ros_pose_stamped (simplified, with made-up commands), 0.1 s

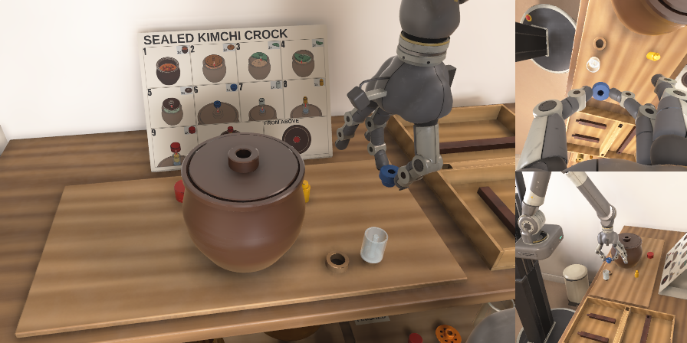R 474 31 1055, 0 0 -100, 99 17 0, 27, tips 0 -27 176, 30 94 177, 0 23 177, -30 96 176. Base. Camera 19 356 1444, 77 -19 -61, -24 -97 0
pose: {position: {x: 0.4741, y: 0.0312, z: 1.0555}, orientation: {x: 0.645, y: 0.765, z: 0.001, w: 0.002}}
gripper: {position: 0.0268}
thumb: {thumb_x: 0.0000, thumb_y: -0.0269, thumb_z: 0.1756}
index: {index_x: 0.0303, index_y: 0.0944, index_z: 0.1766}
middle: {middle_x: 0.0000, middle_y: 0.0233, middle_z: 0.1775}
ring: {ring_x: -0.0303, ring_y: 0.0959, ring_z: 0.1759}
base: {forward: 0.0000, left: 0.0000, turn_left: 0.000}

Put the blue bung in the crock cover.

pose: {position: {x: 0.4900, y: 0.0806, z: 1.0745}, orientation: {x: 0.644, y: 0.765, z: 0.001, w: 0.000}}
gripper: {position: 0.0121}
thumb: {thumb_x: 0.0000, thumb_y: -0.0123, thumb_z: 0.1708}
index: {index_x: 0.0303, index_y: 0.0940, index_z: 0.1768}
middle: {middle_x: 0.0000, middle_y: 0.0022, middle_z: 0.1694}
ring: {ring_x: -0.0303, ring_y: 0.0945, ring_z: 0.1767}
base: {forward: -0.0001, left: 0.0000, turn_left: 0.000}
